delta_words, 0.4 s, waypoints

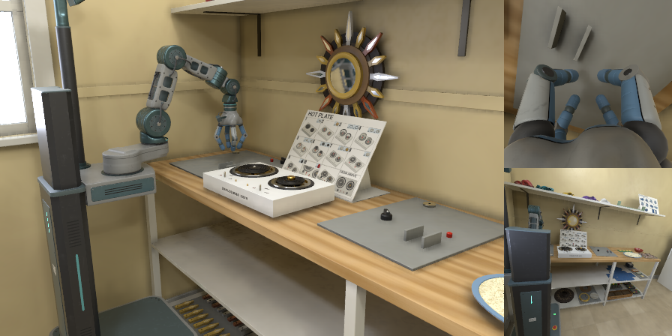R -101 407 1977, -1 100 -1, -30 0 95, 52, tips 0 -35 158, 36 0 158, 0 35 158, -36 0 158. Base. Camera 505, 0 25 97, 100 2 0

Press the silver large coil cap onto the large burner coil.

R right 11 down 11 away 150 ccw 18 open 1i500500500m500500500r500500500 B500500500
